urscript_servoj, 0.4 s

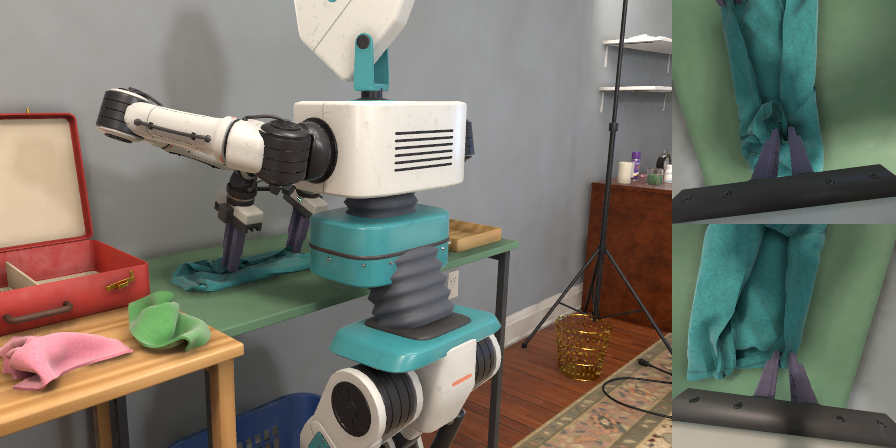R joints 80 38 -91 115 -122 83 -11, 483 -129 32, 37 0 -93, 93 0 37, 18. L joints 105 33 -115 124 -109 69 5, 421 115 41, 31 0 -95, -95 0 -31, 16. Torso joints 311. Base. Camera -747 855 421, 72 -67 -20, -68 -73 0
servoj([1.3943, 0.6629, -1.5807, 2.0100, -2.1218, 1.4500, -0.1880]) # right
rq_move(220) # right
servoj([1.8265, 0.5751, -2.0154, 2.1693, -1.8977, 1.2107, 0.0930]) # left
rq_move(223) # left
set_torso([0.311])
set_base([0.000, 0.000, 0.0000])

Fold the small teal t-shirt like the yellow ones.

servoj([1.3955, 0.6642, -1.5731, 2.0184, -2.0819, 1.4676, -0.1903]) # right
rq_move(212) # right
servoj([1.8270, 0.5732, -1.9987, 2.1538, -1.8219, 1.2143, 0.0544]) # left
rq_move(211) # left
